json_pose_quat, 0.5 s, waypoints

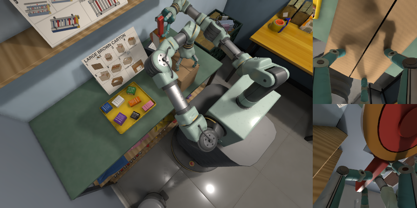R 632 -76 1190, -19 98 -4, -97 -19 -13, 83, tips 0 10 123, 39 38 147, -73 41 146. L 422 -98 1028, -1 0 -100, 87 -50 0, 104, tips 0 60 147, 51 -30 146, -51 -32 146. Base. Camera 71 421 1782, 33 -24 -91, -68 -73 -5
{"right": {"position": [0.632, -0.076, 1.190], "rotation": [0.475, -0.584, 0.423, 0.504], "gripper": 0.083, "thumb": [0.000, 0.010, 0.123], "index": [0.039, 0.038, 0.147], "middle": [-0.073, 0.041, 0.146]}, "left": {"position": [0.422, -0.098, 1.028], "rotation": [0.001, -0.865, -0.502, 0.002], "gripper": 0.104, "thumb": [0.000, 0.060, 0.147], "index": [0.051, -0.030, 0.146], "middle": [-0.051, -0.032, 0.146]}, "base": [0.000, 0.000, 0.000]}

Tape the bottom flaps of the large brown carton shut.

{"right": {"position": [0.633, -0.077, 1.191], "gripper": 0.068, "thumb": [0.000, 0.025, 0.105], "index": [0.027, 0.009, 0.145], "middle": [-0.069, 0.025, 0.149]}, "left": {"position": [0.423, -0.098, 1.017], "rotation": [0.001, -0.863, -0.506, -0.001], "gripper": 0.103, "index": [0.052, -0.031, 0.147], "middle": [-0.052, -0.029, 0.146]}}
